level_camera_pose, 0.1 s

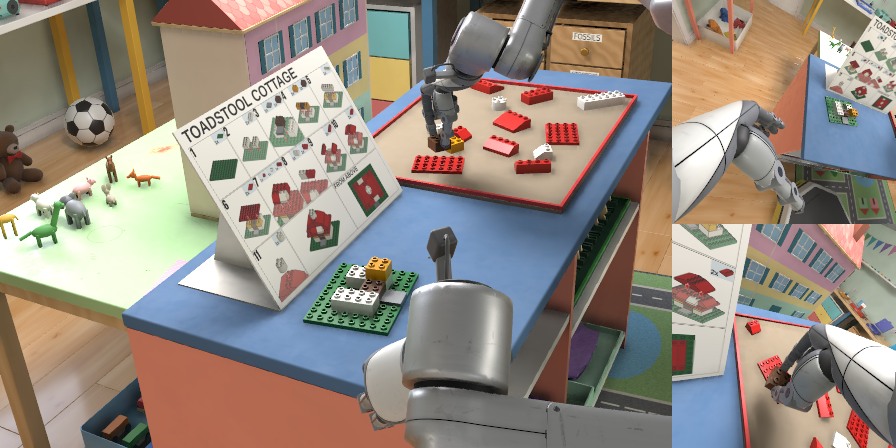R 146 623 1462, 0 100 1, -36 -1 93, 14, tips 15 30 134, 17 71 135, 7 48 68, -11 47 60. L 68 540 682, 49 57 66, 84 -50 -19, 104, tips 9 10 133, 25 -112 135, 6 -113 135, -11 -113 131. Base. Camera 716, -3 48 88, 100 7 0
R536656615500600501464499593014t500500500i500500500m500500500r500500500 L517635421549557566584450481104t500500500i500500500m500500500r500500500 B500500500

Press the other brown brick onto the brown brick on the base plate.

R531656599499600500449499586000t502529489i505471489
